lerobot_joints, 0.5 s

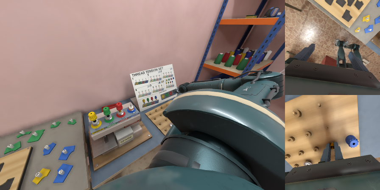R joints 85 112 -116 96 89 -60 3, 190 -615 811, -1 0 -100, -35 -94 0, 13. L joints -6 114 25 123 120 -91 40, 323 330 1112, 0 0 -100, 0 -100 0, 110. Torso joints 397. Base. Head -51 37. Camera 84 -67 1339, 50 -62 -60, -78 -63 0
{"right_j1.pos": 84.9, "right_j2.pos": 112.1, "right_j3.pos": -116.0, "right_j4.pos": 95.5, "right_j5.pos": 89.1, "right_j6.pos": -59.6, "right_j7.pos": 3.4, "right_grip.pos": 12, "left_j1.pos": -6.0, "left_j2.pos": 114.0, "left_j3.pos": 25.0, "left_j4.pos": 123.0, "left_j5.pos": 119.8, "left_j6.pos": -91.2, "left_j7.pos": 40.0, "left_grip.pos": 100, "t1.pos": 397.3, "forward.pos": 0.0, "left.pos": 0.0, "turn_left.pos": 0.0, "pan.pos": -51.0, "tilt.pos": 37.1}

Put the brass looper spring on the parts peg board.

{"right_j1.pos": 84.9, "right_j2.pos": 112.1, "right_j3.pos": -116.0, "right_j4.pos": 95.5, "right_j5.pos": 89.1, "right_j6.pos": -59.6, "right_j7.pos": 3.3, "right_grip.pos": 22, "left_j1.pos": -6.0, "left_j2.pos": 114.1, "left_j3.pos": 25.0, "left_j4.pos": 123.1, "left_j5.pos": 119.8, "left_j6.pos": -91.1, "left_j7.pos": 40.0, "left_grip.pos": 100, "t1.pos": 397.3, "forward.pos": 0.0, "left.pos": 0.0, "turn_left.pos": 0.0, "pan.pos": -50.9, "tilt.pos": 37.1}
